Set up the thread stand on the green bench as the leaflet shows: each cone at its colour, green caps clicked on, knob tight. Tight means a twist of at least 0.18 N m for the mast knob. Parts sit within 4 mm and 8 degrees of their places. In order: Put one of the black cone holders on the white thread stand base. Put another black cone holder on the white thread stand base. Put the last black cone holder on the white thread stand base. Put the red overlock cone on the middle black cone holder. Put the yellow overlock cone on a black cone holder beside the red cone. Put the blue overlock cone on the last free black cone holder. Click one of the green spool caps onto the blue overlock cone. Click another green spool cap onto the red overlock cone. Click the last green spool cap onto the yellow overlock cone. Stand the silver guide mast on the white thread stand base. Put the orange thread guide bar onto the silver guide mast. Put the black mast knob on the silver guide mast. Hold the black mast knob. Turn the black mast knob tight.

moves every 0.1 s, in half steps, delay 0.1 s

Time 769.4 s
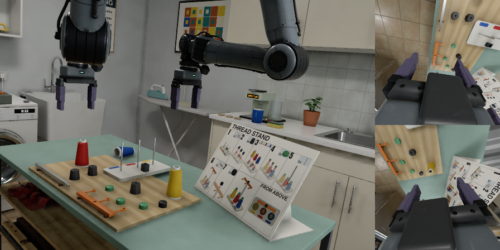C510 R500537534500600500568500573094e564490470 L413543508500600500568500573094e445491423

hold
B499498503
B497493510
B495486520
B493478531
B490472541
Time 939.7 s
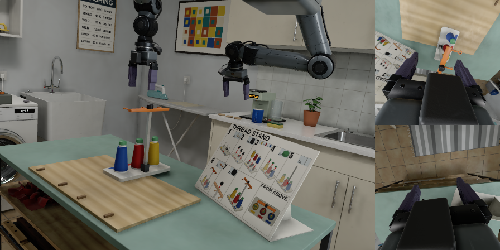C510 R559531624519596522578500437094e628486568 L459525547500600500424500565094e444409491

done
